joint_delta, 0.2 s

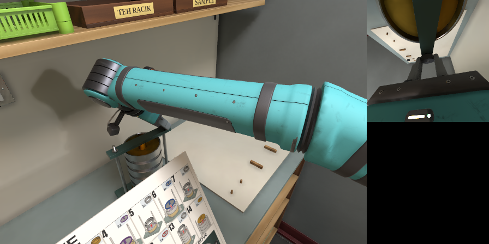R joints -28 11 82 -37 94 99, 732 198 1054, 19 -59 -79, 95 31 0, 30. Base. Camera 252 413 1407, 71 -43 -56, -53 -84 -3

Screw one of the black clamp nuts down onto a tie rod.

R513554429538640669491 B500500500
